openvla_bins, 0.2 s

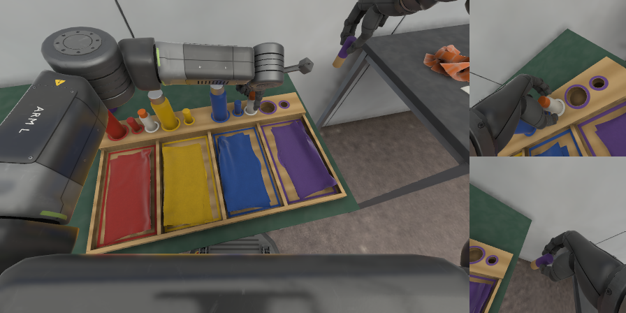R 288 -282 446, 0 37 93, -4 -93 37, 16, tips 15 30 124, 23 62 125, 7 61 125, -10 43 56, -22 42 51. L 61 -185 582, 1 45 89, 20 87 -44, 46, tips 15 -16 124, 24 -77 125, 6 -77 125, -9 -39 62, -21 -39 58. Base. Head 0 57. Camera 1315, 0 -47 -88

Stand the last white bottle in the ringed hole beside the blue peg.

128 128 128 128 128 128 3 128 128 128 128 128 128 128 128 128 128 128 128 128 128 128 128 128 128 128 128 128 123 128 128 128 128 128 128 128 128 128 128 127 130 128 128 129 128 128 128 128 128
